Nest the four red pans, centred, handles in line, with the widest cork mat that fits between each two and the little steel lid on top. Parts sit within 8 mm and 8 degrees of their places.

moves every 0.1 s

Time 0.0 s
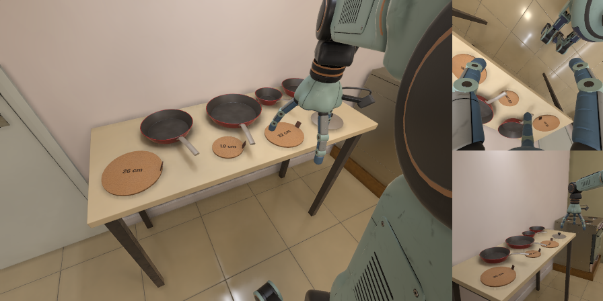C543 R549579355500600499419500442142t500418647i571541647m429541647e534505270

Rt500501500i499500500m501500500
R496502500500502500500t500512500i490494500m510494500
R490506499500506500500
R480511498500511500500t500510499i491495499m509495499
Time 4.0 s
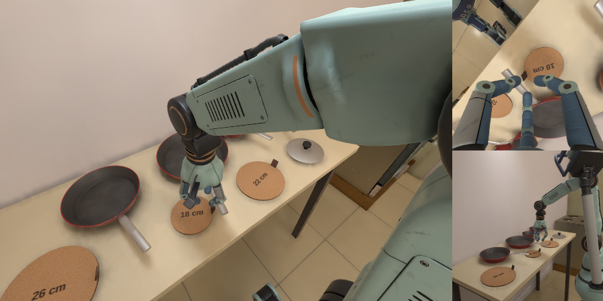C544 R488609329500600500422500563027t500479647i519510646m481510646e539505271

hold
hold
hold
R500508500
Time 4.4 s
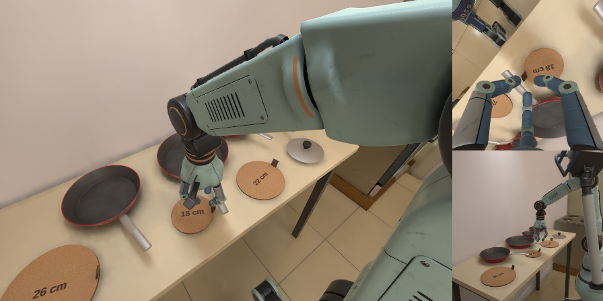C543 R488609329500600500422500563027t500479647i519510646m481510646e539505271

R499516499
R498521499
R499523500
R505521501500498500500
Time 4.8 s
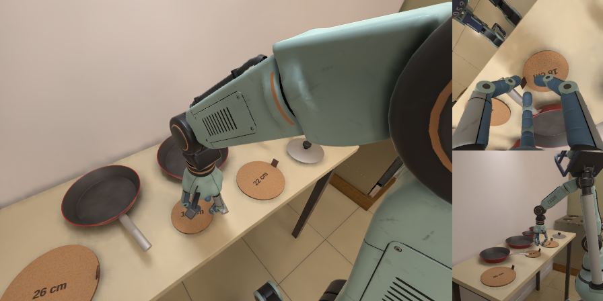C543 R488618329500600500422500562027t500479647i519510646m481510646e536506275

R511517503500495500500
R517510505500492500500
R522503508500490500500
R524500509500489500500m500500501
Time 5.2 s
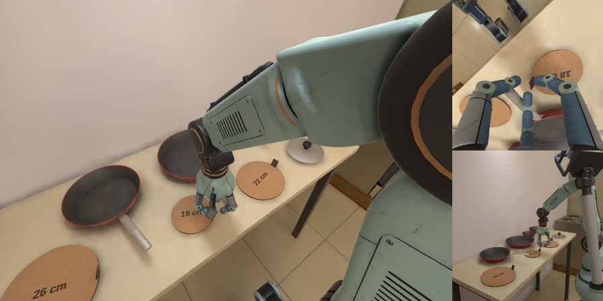C543 R495621332500600500415500552027t500479647i519510646m482511646e535506276

R523500510500489500500
R522500512501489499500m499500501
R522500513501489499500
R520500512500490500500
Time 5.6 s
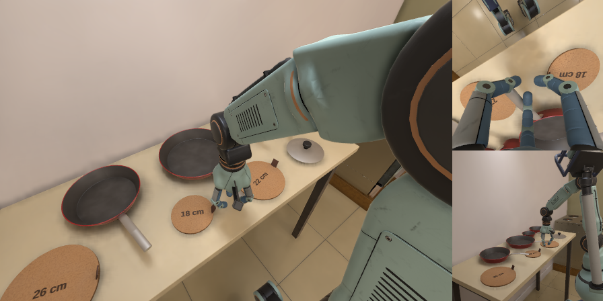C543 R505621336500600500407500537027t500479646i519510646m482511647e536506275

R516500510500492500500
R509500506
hold
hold
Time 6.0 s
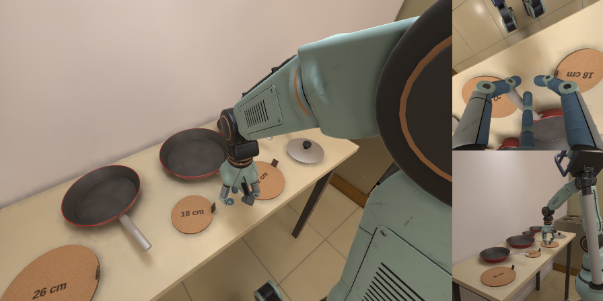C543 R508621339500600500405500532027t500479646i519510646m481511647e535506275

hold
R498498498500499499500
R496494496
R496487496
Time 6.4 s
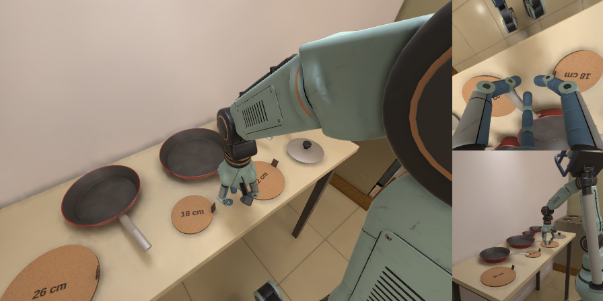C543 R507620337501600500405501531027t500479646i519510646m481511647e536505274

R497482496500501500500
R491484494500508499500
R481488490499517498500
R470494485498526498500
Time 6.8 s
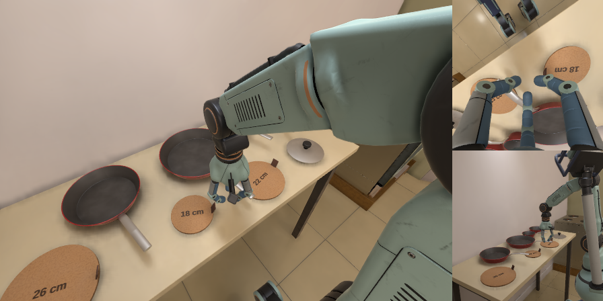C543 R501613334503600499412503548027t500479646i519510646m481511647e538505271

R464498480497533497500
R461499478496537497500
R459500478496539498500
R458500478495539499500
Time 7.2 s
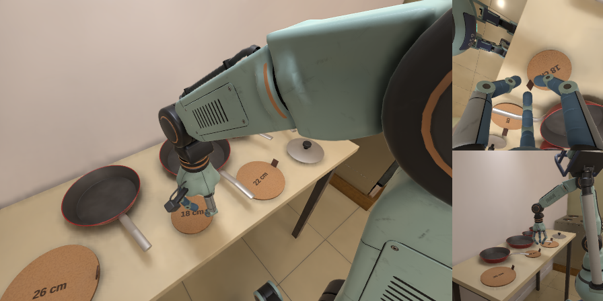C543 R484613325505600493450509586027t500479646i519510646m481511647e535506276

R459500478495539499500
R459500478494539499500
R459500477494538500500
R459500477494539502500
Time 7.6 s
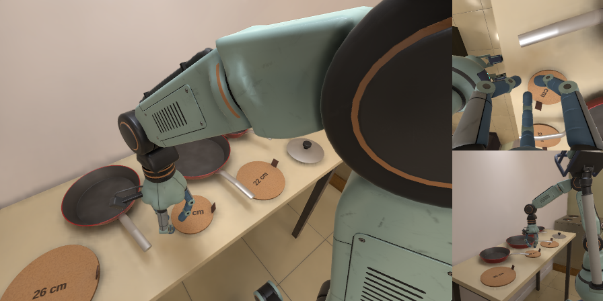C543 R466613314500599484505516599027t500479646i519510646m481511647e529508280

R459499478495540502500
R459499478495540503500
R458500477495539504500
R460500477495539504500
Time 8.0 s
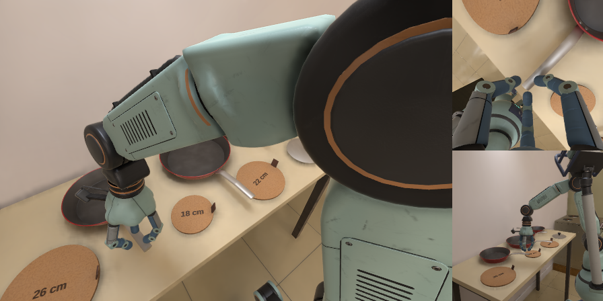C543 R448613305487597482558522578027t500479646i519510646m481511647e525509281

R461500477496538504500
R464500479496535504500
R468500482497531505500
R476500487498523504500
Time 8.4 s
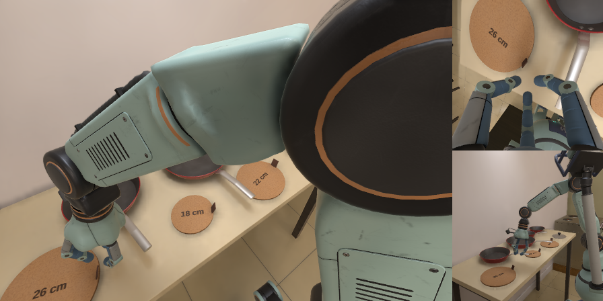C543 R433612296474596488587529541027t500479646i519510646m481511647e522509281

R484499491499515503500
R492499496499508502500
R498500499
hold
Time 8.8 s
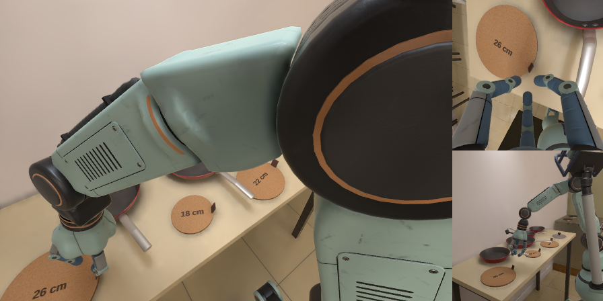C543 R430612295471595490590531531027t500479646i519510646m481511647e521509280

hold
hold
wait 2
R500507501
R499516502501501500500
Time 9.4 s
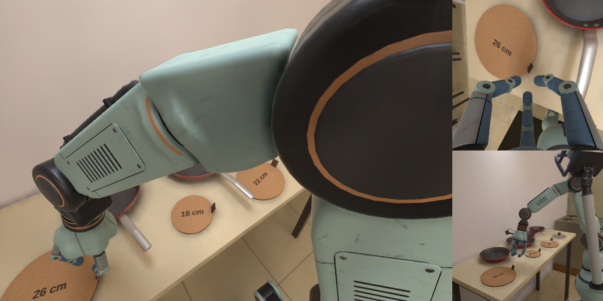C543 R430614295471595490590531531027t500479646i519510646m481511647e521510281

R496527502
R493534500500501500500
R492533499
R493528498
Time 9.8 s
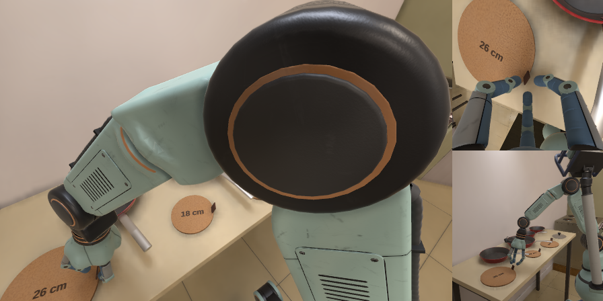C543 R427628295471595490590531530027t500479646i519510646m481511647e513513283

R494521498
R496515499
R498507499
R499502500
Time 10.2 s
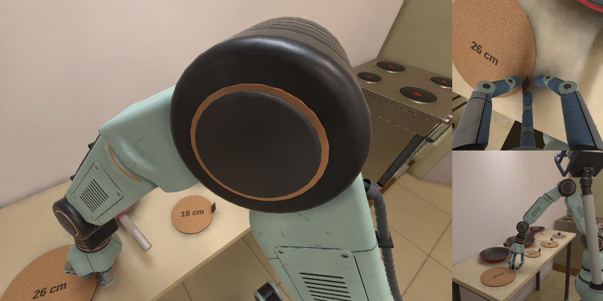C543 R426633294471595490590531530027t500479646i519510646m481511647e507515284

R500500500
R500500500
Rt500505500i497499501m505497500
hold
Rt500505500i496498500m505497499
Rt500505500i495497500m505497500
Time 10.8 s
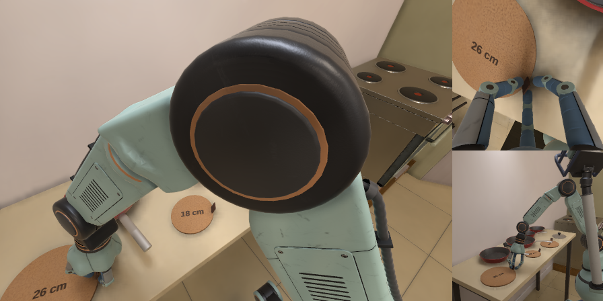C543 R426633294471595490590531530019t500484646i516509647m486508647e507515284

Rt500505500i495497500m505497500
Rt500505500i495497500m505498500
Rt500505500i495497500m505497500
Rt500500499i495497500m505497500
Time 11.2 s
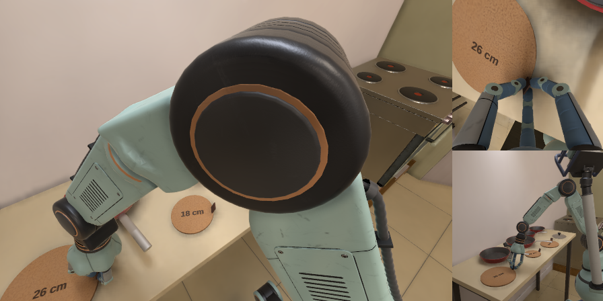C543 R426633294471595490590531530007t500489647i511506647m491506647e507515284

Rt500499500i495497500m505496500
Rt500506497i494496496m507495495
Rt500516492i483490487m517490486
Rt500524486i475485478m526485477
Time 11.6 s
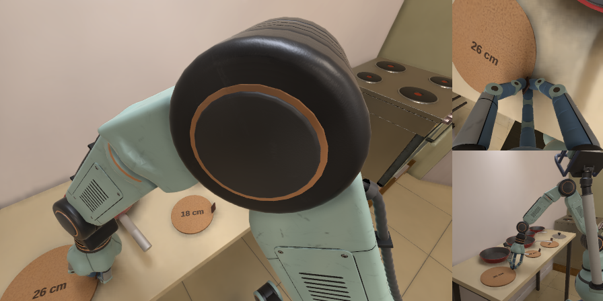C543 R426633294471595490590531530001t500490646i507504646m494504646e507515284

R500499500t500524485i474484477m527484476
R499493499
R498486499
R497477499i475484478
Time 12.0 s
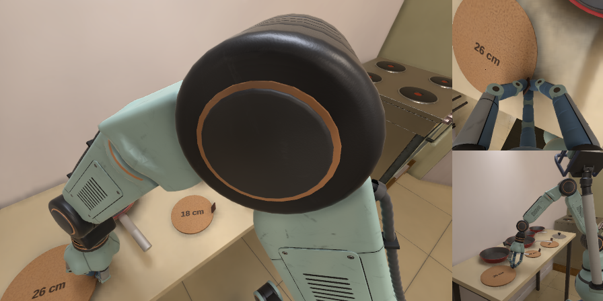C543 R425630294471595490590531530000t500491646i506504645m495504646e509515284

R497470500
R500459504
R506451511500499499500
R512450521500498498500
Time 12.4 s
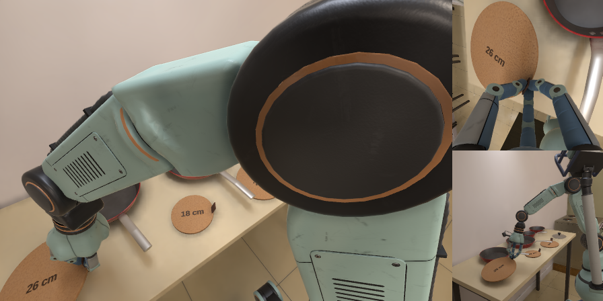C543 R426614296471595491590530531000t500491646i506504645m496505645e517511282

R517454532501497497500
R522465540501496497500
R525473546501495497500
R527481549502495497500
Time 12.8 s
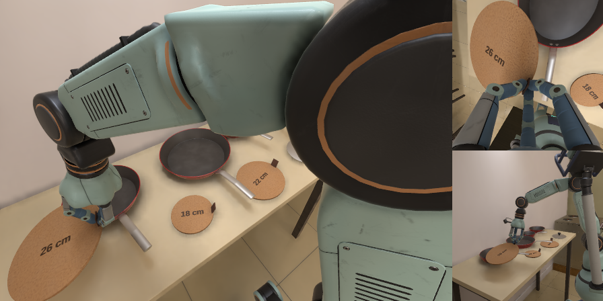C543 R435597312476597490590526536000t500491646i506504645m496505645e524509282

R528487552502495496500
R528493552502495496500
R529497554502495496500
R529499554502494496500
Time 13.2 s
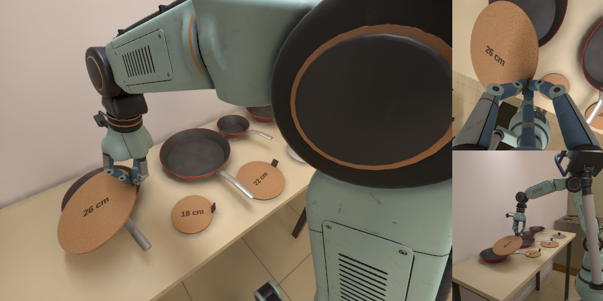C543 R447593335482598491588520543000t500491646i506504645m496505645e523510286

R529500553502494496500
R529501553503495496500
R529501553503495496500
R529501553503495496500
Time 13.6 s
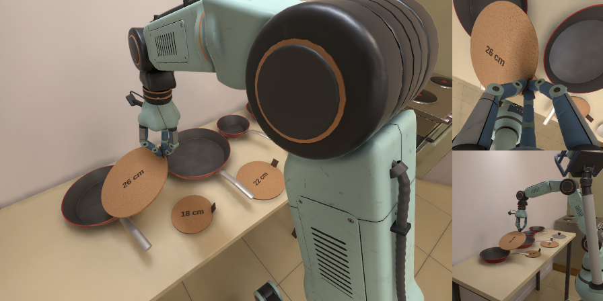C543 R460593358489599493585513551000t500491646i506504645m496505645e520514295

R529501553503495496500
R530500554503495496500
R529500553503494497500
R529501552503494497500
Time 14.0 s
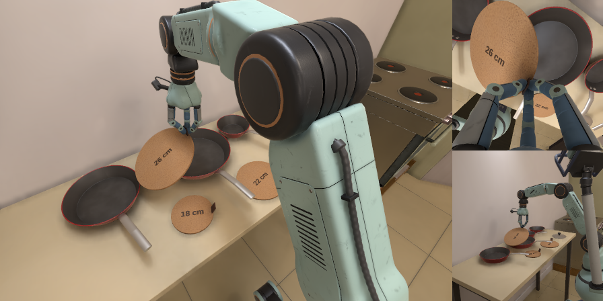C543 R472593381494600496581507558000t500491646i506504645m496505645e518521307

R528501551503495497500
R525500545503496497500
R521500538502497497500
R515500527502497498500
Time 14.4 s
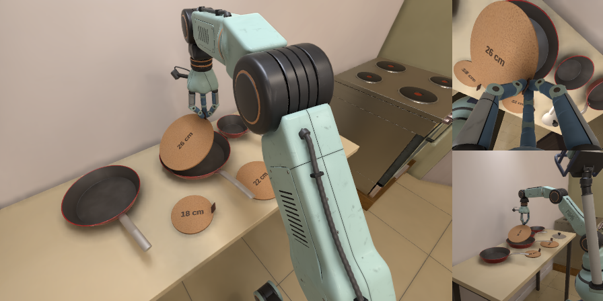C543 R484593400499600499577501563000t500491646i506504645m496505645e517531321

R510500518
R505499509
hold
hold
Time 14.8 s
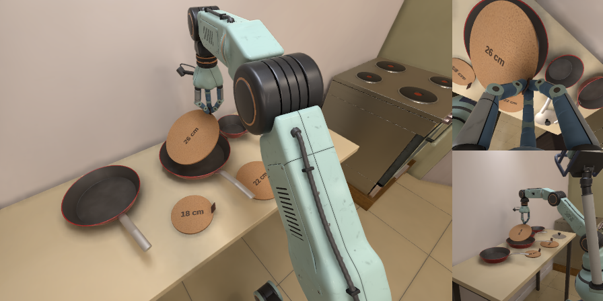C543 R486593406500600500576500565000t500491646i506504645m496505645e518534324

hold
hold
hold
hold
R499505498
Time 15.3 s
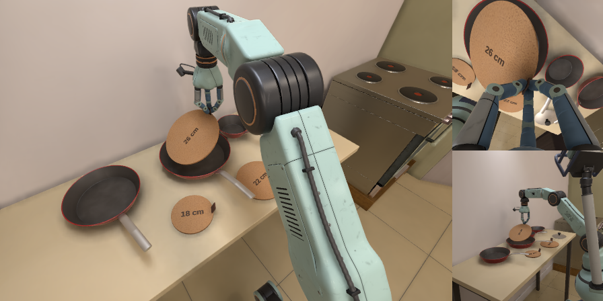C543 R486593405500600500576500565000t500491646i506504645m496505645e518534324

R497512496500501500500
R495520494
R496528495499502500500
R502532500
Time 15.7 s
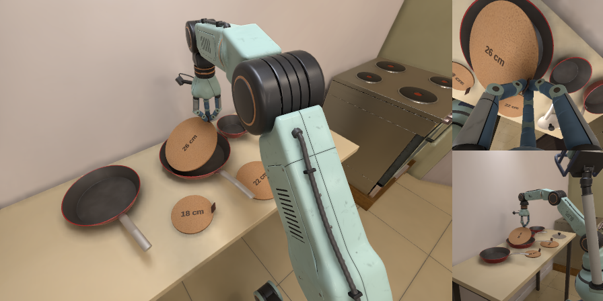C543 R485601404500600500577500563000t500491646i506504645m496505645e517533323

R508534506
R512535510
R512533511
R510532509
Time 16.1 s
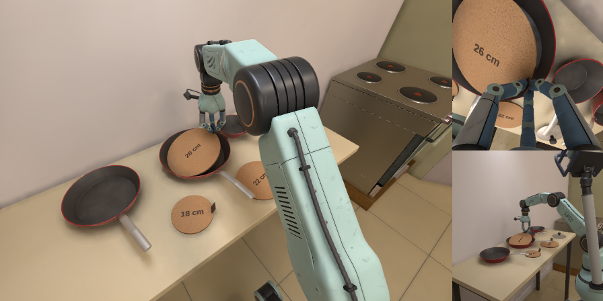C543 R489616407500600499578500563000t500491646i506504645m496504645e517537327

R508530507
R505523504
R503517503
R503514502
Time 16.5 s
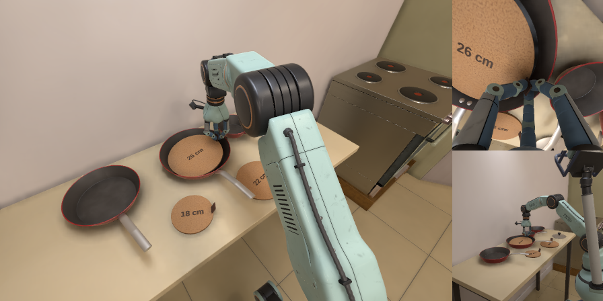C543 R491627409500600499578501563000t500492645i506505645m496505646e518540330

R502512501
R501506501
hold
R500500500501500499500
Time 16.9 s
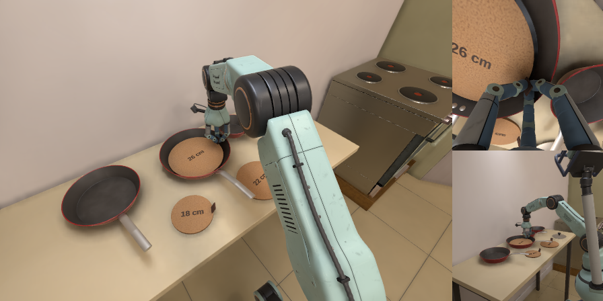C543 R492630410500600499578501563000t500492645i506505646m496506646e518541331

hold
hold
Rm525483477
R500499500500500500500t500513492i483488486m517487485
R500498500t500497498i501498496m499498496
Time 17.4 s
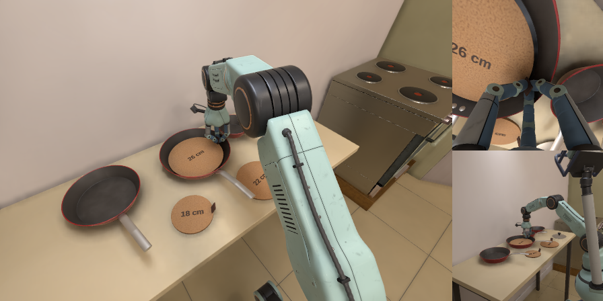C543 R492630409500600500578500563000t500492645i506506646m495506646e518541331

R500497500t500485501i513506500m485505500
R500497501t500484502i515506501m484506501
R501496501t500486503i514507503m485507503
R502494501t500495501m490505502
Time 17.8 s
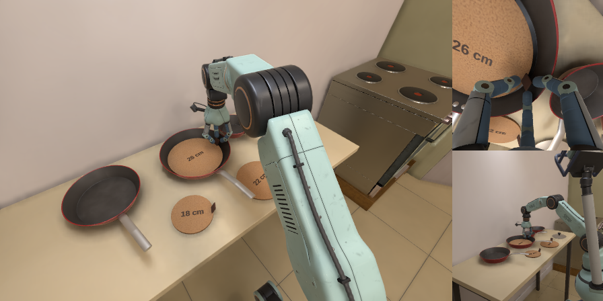C543 R492628410500600500578500563028t500476646i518510646m482510646e518541330

R503491503t500499500i505503501m493504501
R505487504t500502500i503502501m495503501
R506486504i502502501
R504490503t500501500i499500500m501500500
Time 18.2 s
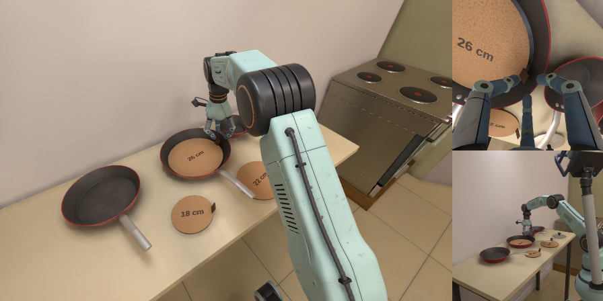C543 R494623411500600500578500563037t500476647i523513647m475514647e519540330

Rm504499500
hold
Rm503499500
Ri499499500
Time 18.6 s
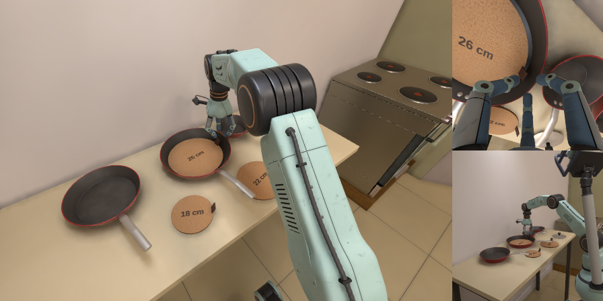C543 R494622411500600500578500563033t500476647i521512647m479512647e519540330

hold
hold
R497493496
R493486491
R483484480
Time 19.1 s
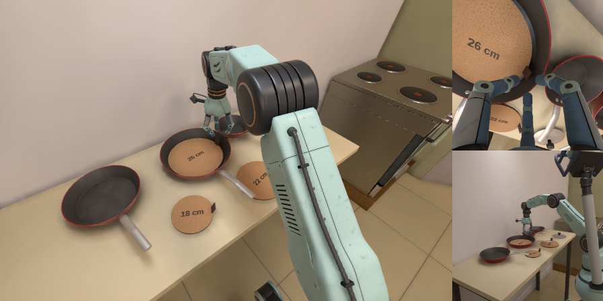C543 R492619409500600500578500563032t500476647i521512647m479512647e519538329

R473486468
R465491458500501500500
R460494453
R459496452
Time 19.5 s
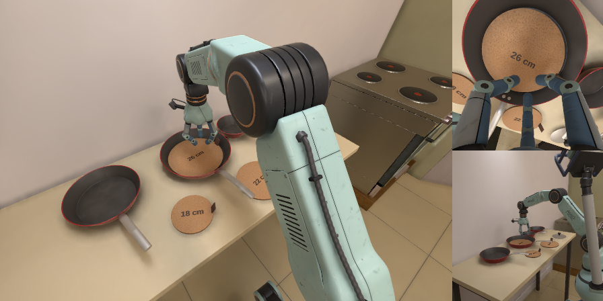C543 R476615390501600501578499562032t500476647i521512647m479512647e515529317

R459497452
R459497451
R459497451499501501500
R458497451
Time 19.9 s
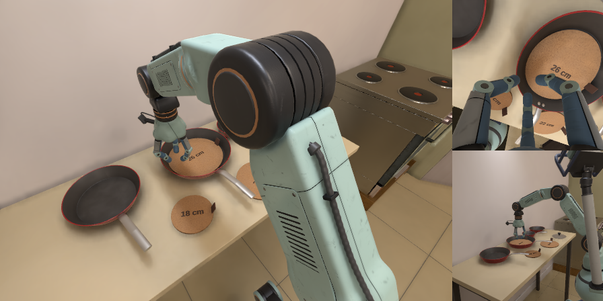C543 R458614369500600501579500562032t500476647i521512647m479512647e511523306

R459498451
R458497451
R459497452499501500500
R462498455
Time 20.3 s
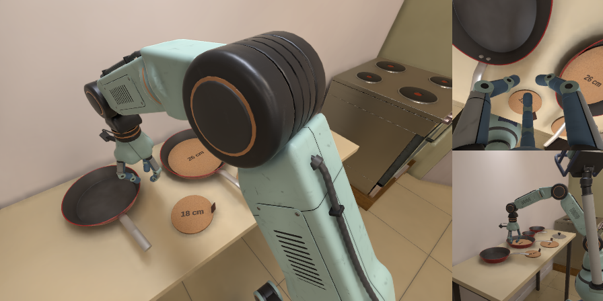C543 R441613348501600501579499561032t500476647i521512647m479512647e507521298

R467498461
R476498471
R484499482
R492500491
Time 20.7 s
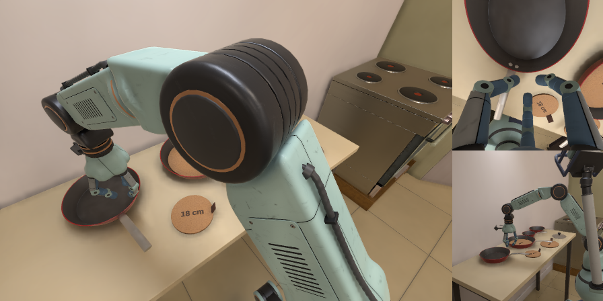C543 R431612337501600500579499561032t500476647i521512647m479512647e502522295

hold
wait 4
R500500500
hold
hold
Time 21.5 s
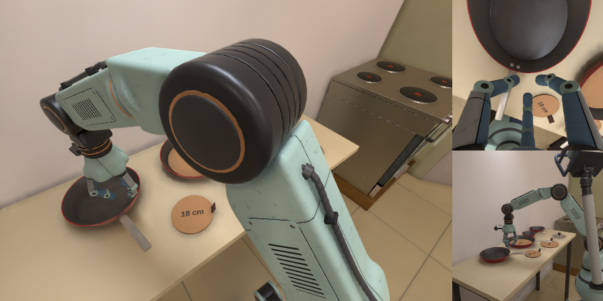C543 R431612337500600500579500561032t500476647i521512647m479512647e502522295

R501508500
R502517500
R500527501
R496534503500501501500
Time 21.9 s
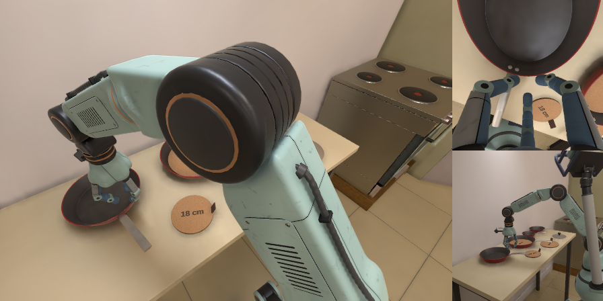C543 R431617337500600500579500561032t500476647i521512647m479512647e501523296

R493534504
R492528504
R493521503
R495515502
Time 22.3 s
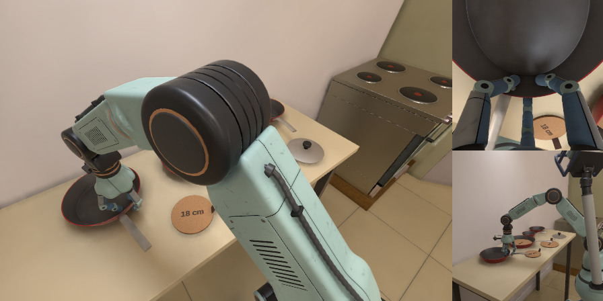C543 R428631338500600500580500560032t500476647i521512647m479512647e495528299

hold
R500502500
hold
R500500500
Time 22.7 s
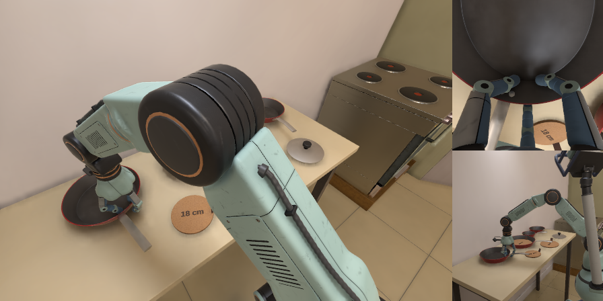C543 R428633338499600500580500560032t500476647i521512647m479512647e494529300

Rt500505500i495498500m505497500
hold
Rt500505500i495497500m505497500
Rt500505500i495497500m505497500
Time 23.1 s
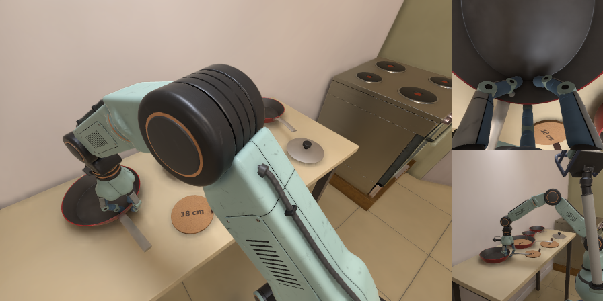C543 R428633338499600500580501560021t500482647i516509647m484509647e494529300

Rt500505500i495497500m505497500
Rt500505500i495497500m505497500
Rt500505500i495497500m505497500
Rt500505500i494497499m501499499
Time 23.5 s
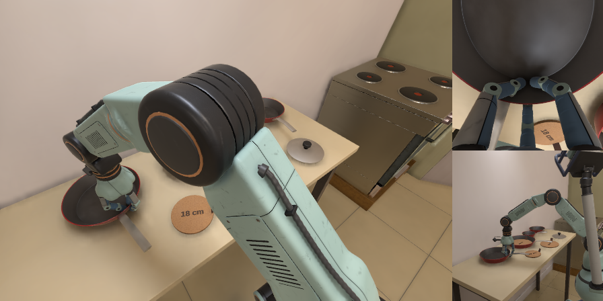C543 R428633338499600500580501560011t500488647i512506647m488507648e494529299

Rt500505500i494497499
Rt500506499i494498499
Rt500506500i494498500
Rt500504497i493498496m508495496
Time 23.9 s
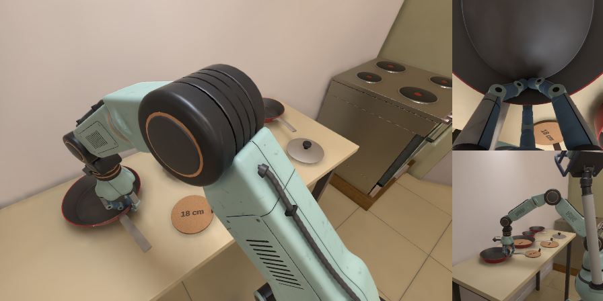C543 R428633338499600500580501560005t500493647i508503648m486508648e494529299

Rt500512492i483491488m520489488
Rt500520485i473486477m529483478
R500499500t500516490i478489483m525486483
R499494501t500514492i479490485m523487485
R498486501500499499500
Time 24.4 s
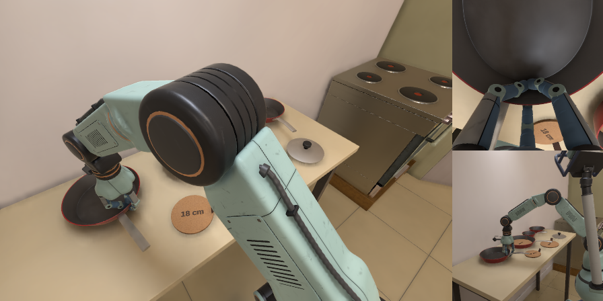C543 R428632339499600500580501561001t500495645i507502646m488506647e495529299

R496478502t500516490i477488482m525486482
R493471503t500515491i478489484m524487484
R490467504t500517489i476488481m526486481
R487466505t500519487i473486478m527485478
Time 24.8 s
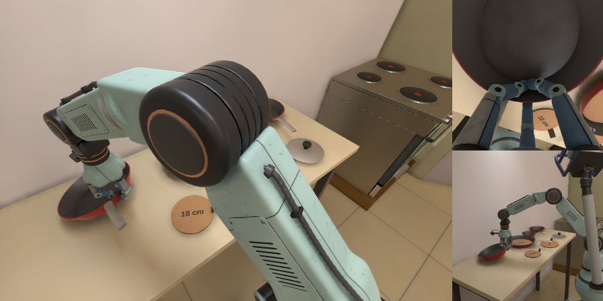C543 R424619340500600500579500561000t500495645i506503646m491505646e495528298

R484468506t500520486i472485476m528485477
R482469507m527485478
R480470508
R481469509
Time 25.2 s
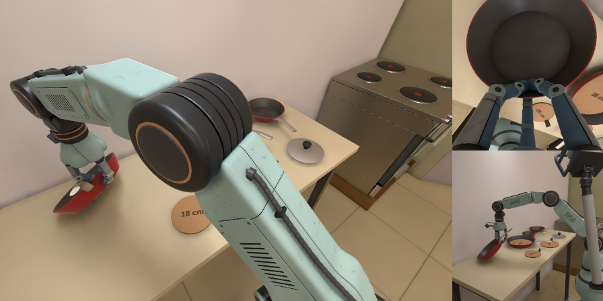C543 R416606343501600500579500561000t500495645i506502646m491505645e491531299

R495465511m526485479
R513460513501501501500
R529463518
R538473523500502501500i472486476
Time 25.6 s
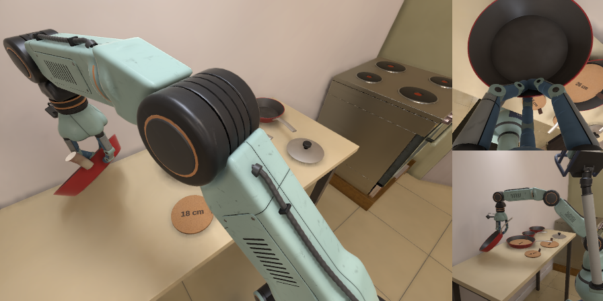C543 R421593349501600500580499560000t500495645i506502646m491505645e493531301

R542484527500503501500
R543491528
R544495528501502501500
R544497527501502500500
